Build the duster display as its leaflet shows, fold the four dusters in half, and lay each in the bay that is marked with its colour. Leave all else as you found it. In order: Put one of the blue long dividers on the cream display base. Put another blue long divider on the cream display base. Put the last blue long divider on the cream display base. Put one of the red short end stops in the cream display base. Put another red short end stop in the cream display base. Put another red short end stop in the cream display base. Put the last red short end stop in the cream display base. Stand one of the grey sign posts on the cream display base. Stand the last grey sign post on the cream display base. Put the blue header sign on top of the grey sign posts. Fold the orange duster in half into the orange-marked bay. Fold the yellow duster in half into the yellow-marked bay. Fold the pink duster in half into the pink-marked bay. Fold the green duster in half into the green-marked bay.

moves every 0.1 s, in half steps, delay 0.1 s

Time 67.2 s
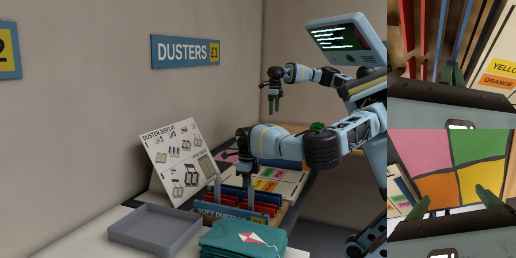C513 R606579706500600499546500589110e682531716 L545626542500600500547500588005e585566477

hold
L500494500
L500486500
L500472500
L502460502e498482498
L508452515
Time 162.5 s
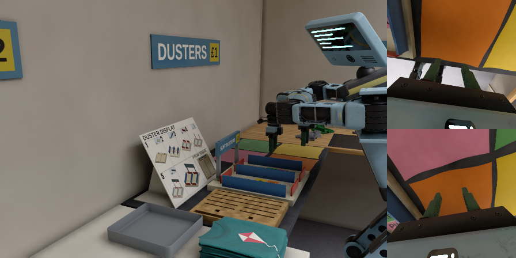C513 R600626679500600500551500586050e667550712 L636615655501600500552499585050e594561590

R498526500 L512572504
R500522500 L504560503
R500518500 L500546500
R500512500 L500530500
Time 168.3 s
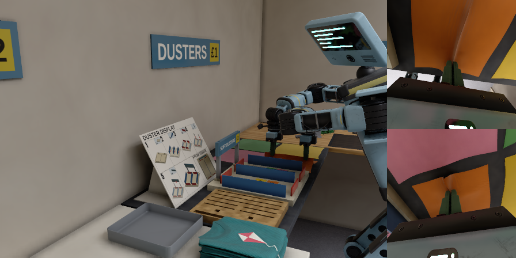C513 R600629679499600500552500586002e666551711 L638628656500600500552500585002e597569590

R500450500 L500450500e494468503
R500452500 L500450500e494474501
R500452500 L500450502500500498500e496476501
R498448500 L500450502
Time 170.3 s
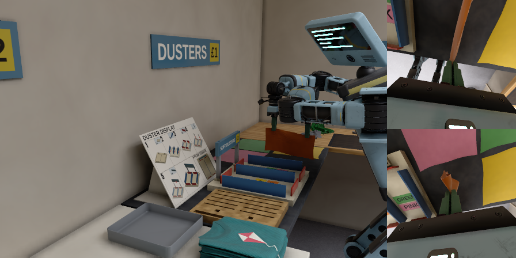C513 R600597678500600500548500588002e669536711 L638602656500600501550499586002e596556592

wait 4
R496496497 L496496499
R490494497 L492492497
R485492494 L487486494500498500500
R479488491500498500500 L481480491
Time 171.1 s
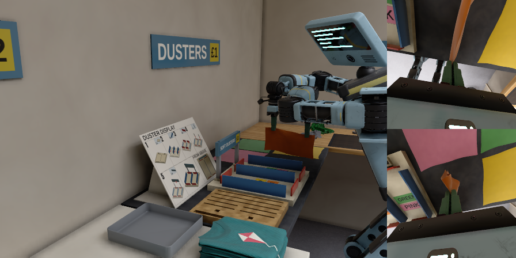C513 R599597677500600500548500588002e667536710 L637601656500600501550499587002e595555591

R473484488 L475474488500498500500
R470482486 L471472488500498500500e480474483
R468482485500498500500 L469470488500498500500e479460479
R469482488 L469470488500498500500e481466479
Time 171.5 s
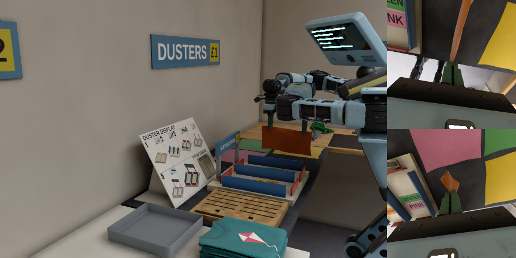C513 R593593675500600500547500588002e662534706 L631595654500600501549499587002e591550587

R473484488502498500500 L473472490500498500500
R477488489 L477476491500498500500
R483490494 L485482494
R490494497 L491492495
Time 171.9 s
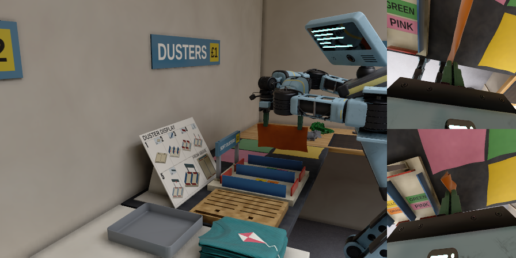C513 R587590672500600501546499589002e657533703 L626589651500600501547499588002e588546584

R496498497 L496496497
hold
hold
hold
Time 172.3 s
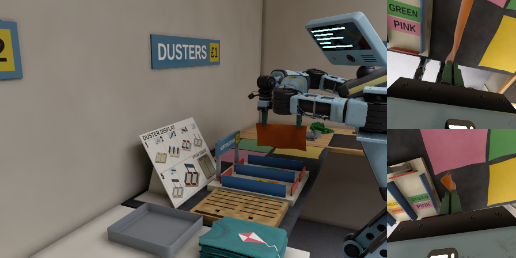C513 R586589672500600501546499589002e657533702 L625588651500600501547499588002e588546584

hold
B500501500
B500504500
B500509500
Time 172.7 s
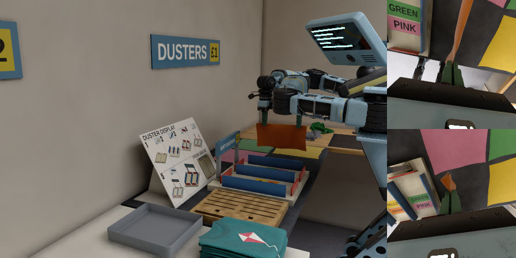C513 R586589672500600501546500589002e657533702 L625588651500600501547499588002e587546583

B500513500
L498500498 B500518500
B500522500
B500525500
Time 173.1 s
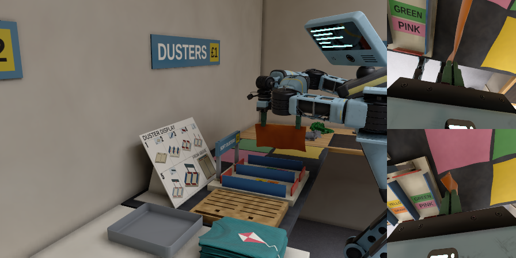C513 R583589666500600501546500589002e653533695 L622588645500600501547499588002e584546577

B499528500
B499531500
B500533500
B500535500
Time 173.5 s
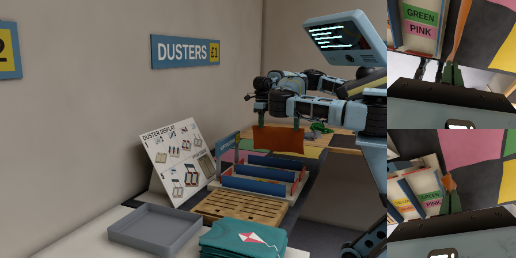C513 R578589654500600501546500589002e647533683 L616588634500600501547499588002e578546565

B500536500
B499537500
B499537500
B500537501
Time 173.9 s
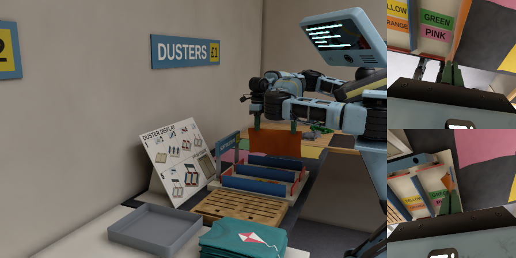C513 R570589640500600501546499589002e639533669 L609588619500600501547499588002e570546550

B500536501
B500533500
B500531500
B499529500
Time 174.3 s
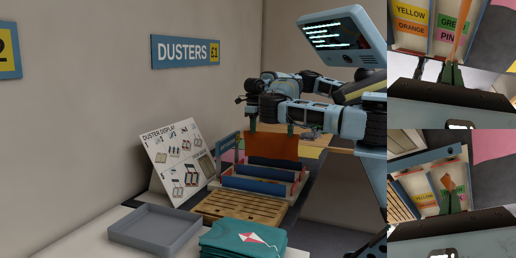C513 R563589626500600501546499589002e632533655 L601588605500600501547499588002e563546537

B499525500
B500522500
B500518500
B500514500
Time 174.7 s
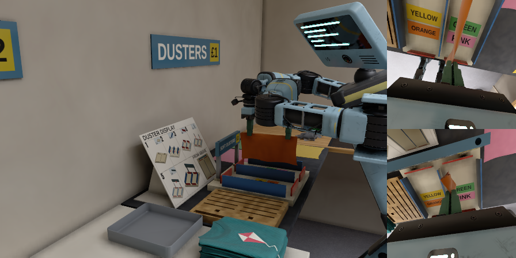C513 R558589616500600501546499589002e628533646 L596588596500600501547499588002e559546528

B500509500
B500505500
hold
hold
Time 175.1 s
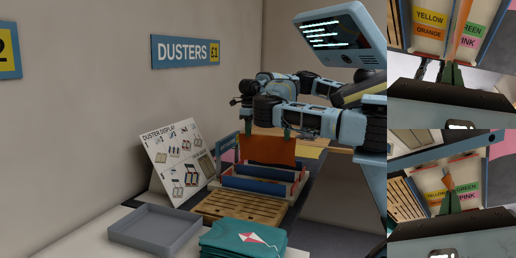C513 R556589613500600501546499589002e626533644 L595588592500600501547499588002e557546526

hold
hold
hold
hold
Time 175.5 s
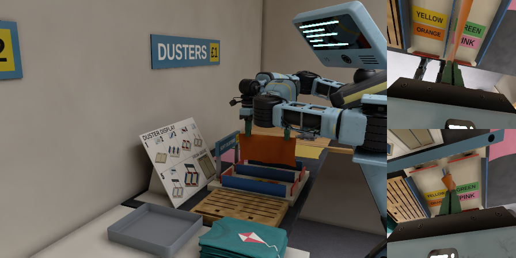C513 R556589613500600501546499589002e626533644 L595588593500600501547499588002e557546526

hold
hold
R500504500 L500504500
R500510500 L500510500
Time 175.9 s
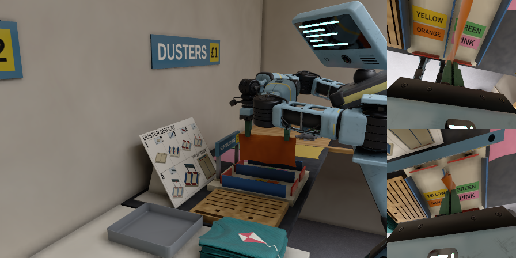C513 R556589613500600501546499589002e626533644 L595588593500600501547499588002e557546526

R500518500 L500518498
R498524500 L500526498
R498532498 L498532498
R499536496 L498534498
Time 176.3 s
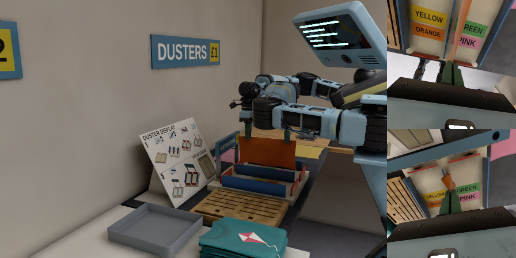C513 R556594613500600501546499589002e626536644 L595593592500600501547499588002e557549525

R495534491498500500500 L497536492
R492530487 L494532485
R489526480 L489526478
R485520474 L485522474498500500500
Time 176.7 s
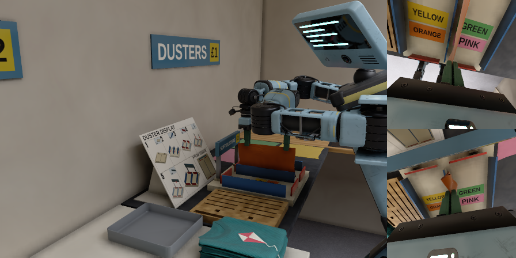C513 R555601611500600500546500589002e623539643 L594600590500600501547499588002e555554522

R484518471 L484518471
R484518471 L486518470
R486520472502500500500 L486520470502500500500
R485520474504500501500 L486520472502500498500
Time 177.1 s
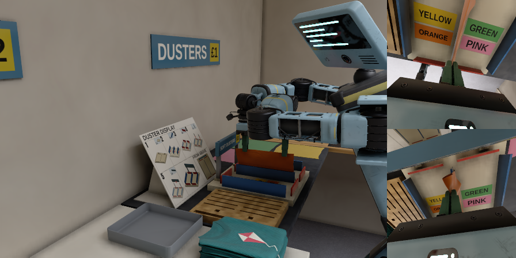C513 R551605605500600500546500589002e619541639 L590605584500600501547500588002e550557516

R485520474504500499500 L485520474503500496500e480508467
R485520474504500499500 L487522474505500497500
R485522476504500499500 L487522474504500499500
R487522476506500499500 L487522474504500499500
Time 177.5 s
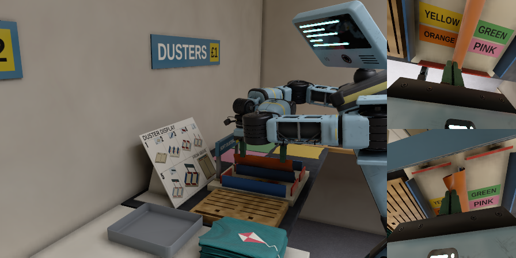C513 R548610599501600503546497589002e613544633 L587609578502600504547496588002e546559509

R487522476506500499500 L487522476505500497500
R487524476505500497500 L487524476505500497500
R487526478505500497500 L487526476505500497500
R487524478506500499500 L489526476505500497500
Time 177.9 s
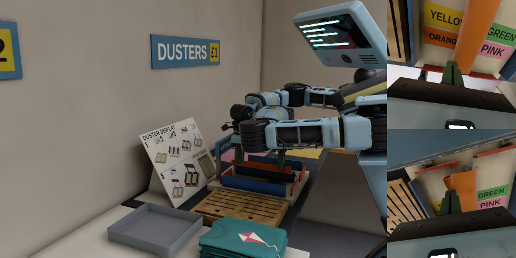C513 R546615593504600507546492588002e608546626 L584614573503600507547492588002e543563501

R487524478506500499500 L489526476505500497500
R487524478504500499500 L487524476504500499500
R487526478504500499500 L489526476505500497500
R487526480506500499500 L489526478506500497500
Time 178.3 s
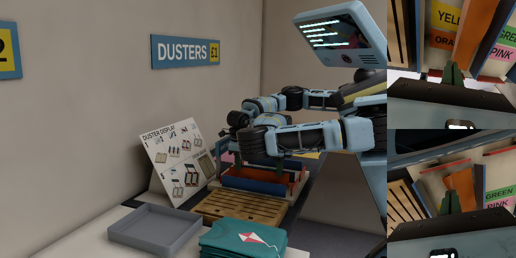C513 R543621588505599510546488588002e604550619 L582620567505599511547488587002e541567493

R487526478506498497500 L489526478506500497500
R487524478 L489528476
R488524482504500499500 L491526481502500498500
R492522485 L492522485502500498500
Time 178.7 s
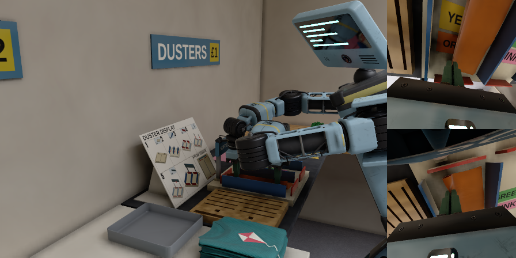C513 R540626583507599514545484588002e601554612 L579626563507599514547484587002e540571485

R493514489 L496514487
R495508493 L497508492
hold
R500502500502500500500
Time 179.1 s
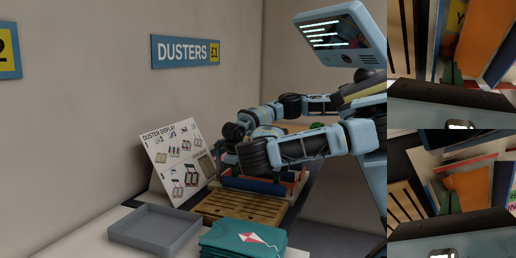C513 R539630581508599515546483587002e600555609 L578629560508599515547483587002e540572483

hold
hold
hold
R498500502500500500512 L500500500500500500512
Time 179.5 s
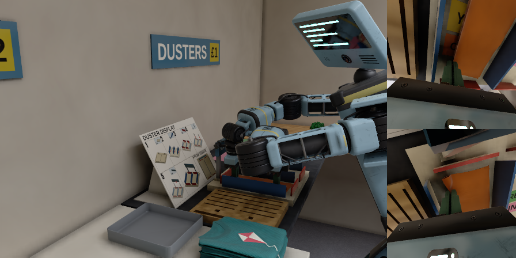C513 R539630581508598516546482587002e600555609 L578629560508599515547483587002e540572483

hold
R500500498
hold
hold
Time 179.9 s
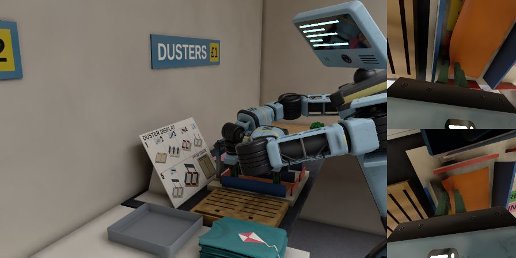C513 R539630581508598516546482587014e600555609 L578629560508599515547483587014e540572483

hold
R500496500 L500496500
R500490500 L500490500
R500480500 L500480500
R500470500 L500470500e494478501
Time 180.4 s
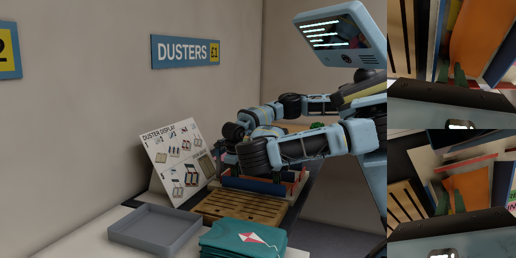C513 R539628581508598516546482587014e600554609 L578627560508599515547483587014e540571483

R502458502e501468506 L500458502e492472501
R504450503500500500536 L501450504500500500536e495472507
R509448511498500502500 L510446512e497470520
R519450521494500501500 L519448521496500501500
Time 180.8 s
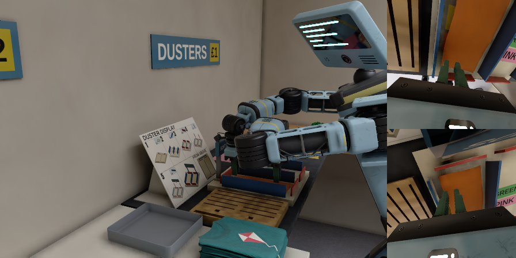C513 R539618582507599515545483587024e601547612 L578618561508599515547483587021e538565485

R530460532492500503500 L528460532492500503500
R535472539489500505500 L537472541491500505500
R539480542489500505500 L538478544491500505500
R539480542490500503500 L537478541489500505500
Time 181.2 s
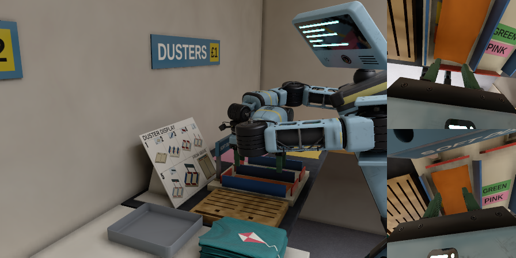C513 R546610589504600509546490588050e609542627 L585610568505599510547489588050e542560500

R537480538492500503500 L535480539491500505500
R533482535492500503500 L533482537493500505500
R526486530494500503500 L528486530494500503500
R519490523494500503500 L521490523494500503500
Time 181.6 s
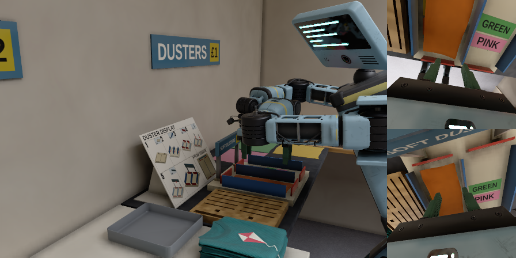C513 R554606597501600503546497589050e618540638 L593605577501600503547497588050e548557513

R512492514 L512492514
R509496509 L507496509
L503498505500500500500
hold
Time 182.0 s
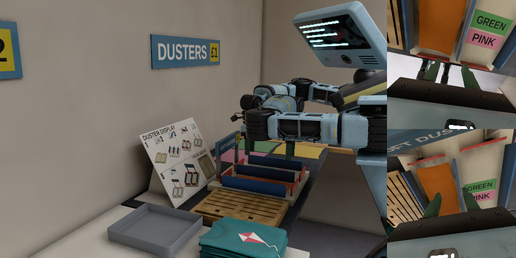C513 R556605600500600500546500589050e621540641 L595604580500600501547499588050e550555517

hold
R500500500
hold
B500499500
B500496500
L500500500 B500494500
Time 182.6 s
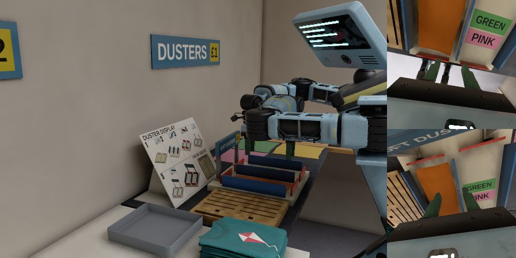C513 R556605601500600501546500589050e621540641 L596604580500600501547499588050e551555517

B500492500
B500490500
B500487500
B500485500
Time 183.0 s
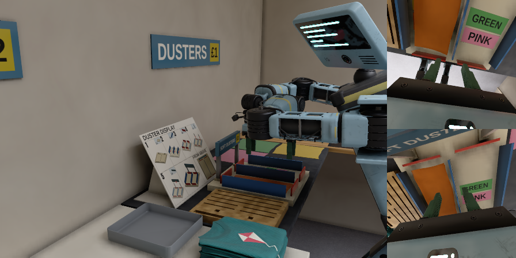C513 R559605605500600501546500589050e623540645 L598604584500600501547499588050e553555521

B500483500
B500481500
B500479500
B500477501
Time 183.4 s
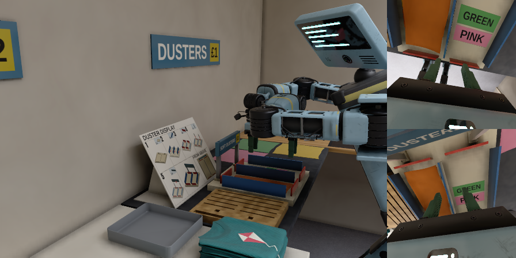C513 R562605612500600501546500589050e627540653 L601604591500600501547499588050e557555528

B500475501
B499474500
B499472500
B500470500
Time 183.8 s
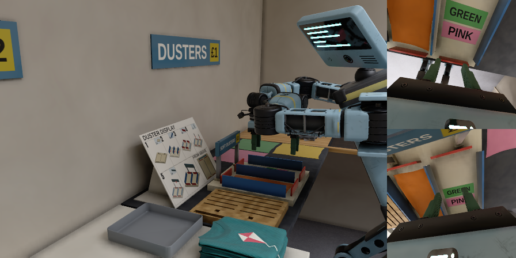C513 R568605622500600501546500589050e633540663 L607604601500600501547499588050e562555538

B500468500
B500467500
B500466501
B500465501
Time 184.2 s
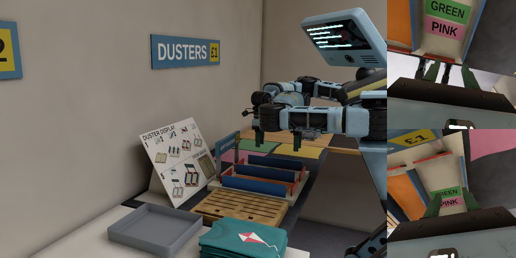C513 R575605635500600500546500589050e639540675 L614604614500600501547499588050e569555551

B500464500
B500463500
B499462500
B499461500
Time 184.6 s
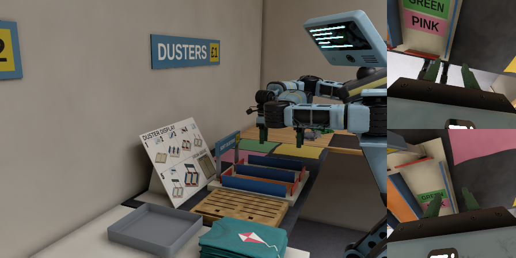C513 R582605649500600500546500589050e647540690 L621604629500600501547499588050e577555565

B500460500
B500461501
B500460501
B500460500
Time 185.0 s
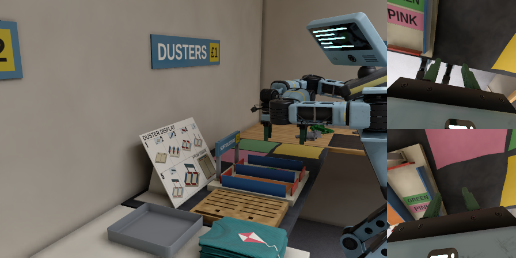C513 R590605665500600500546500589050e655540705 L630604644500600501547499588050e585555581

B500460500
B499461500
B499461500
B500462501
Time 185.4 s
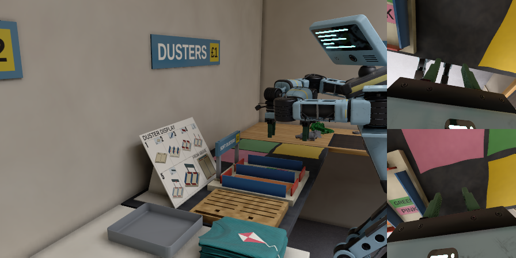C513 R599605680500600500546500589050e663540721 L638604659500600501547499588050e593555596

B500462501
B500463500
B500463500
B500464500
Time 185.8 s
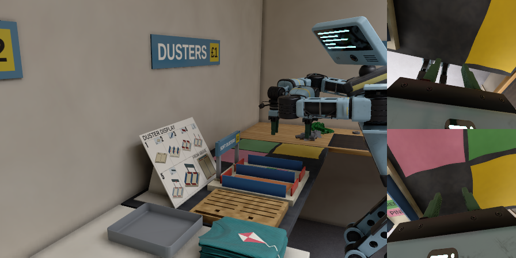C513 R606605695500600500545500589050e671540735 L646604674500600501547499588050e601555611

B500465500
B500467500
B500468501
B499469501
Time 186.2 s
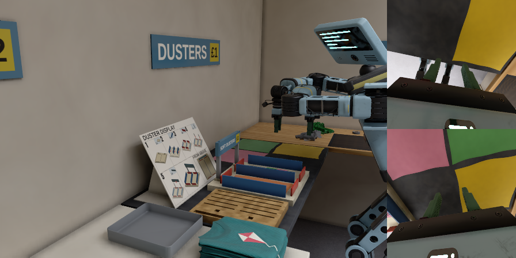C513 R613605708500600500545500589050e678540749 L652604687500600501547499588050e608555624

B499471500
B500473500
B500475500
B500477500
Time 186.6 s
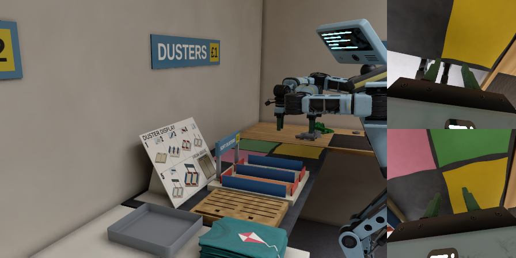C513 R619605718500600500545500589050e683540759 L658604698500600501547499588050e614555634

B500478500
B500480500
B500482500
B500485500
